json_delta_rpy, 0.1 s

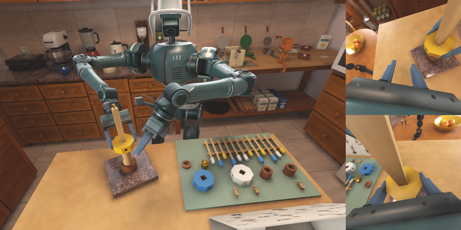R 587 3 181, 52 56 -64, 74 -68 0, 80. L 643 118 240, 47 -44 -76, -88 -21 -42, 40. Base. Camera 996 376 655, -77 -30 -56, -35 94 -3

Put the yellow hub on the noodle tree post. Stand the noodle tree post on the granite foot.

{"right": {"grip": 0.63}}
